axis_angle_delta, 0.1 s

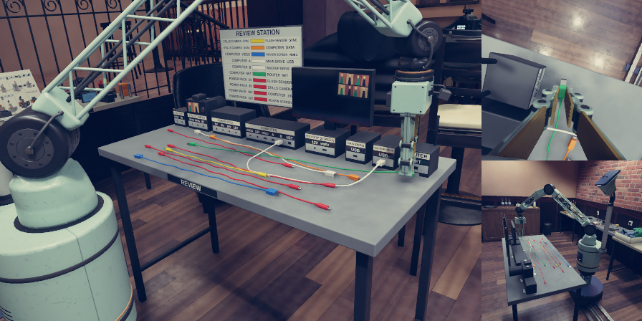R 755 -541 44, 1 -1 -100, -99 -17 -1, 14. Base. Camera -251 -874 466, 67 65 -36, 67 -74 -8

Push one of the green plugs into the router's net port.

position: -0.9 -0.1 2.8; rotation: 0.02 0.06 1.00 8.2; gripper: 0.0
base: 0.0 0.0 0.0
